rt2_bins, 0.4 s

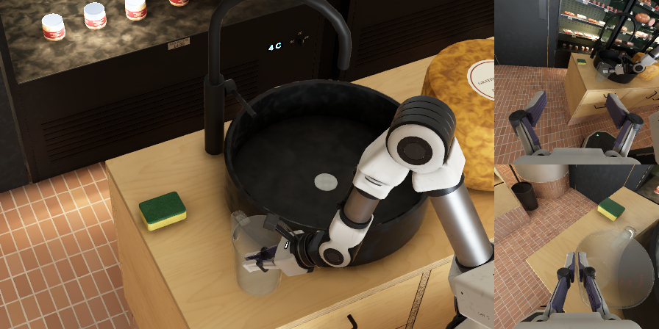R 522 -266 135, 77 -2 -64, 3 -100 6, 5. L 551 283 360, 40 -86 -32, -85 -48 22, 96. Camera 250 677 1483, 20 -65 -73, -95 -32 3

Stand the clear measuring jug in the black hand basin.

0 128 127 129 128 128 128 255 128 128 128 128 128 128 0
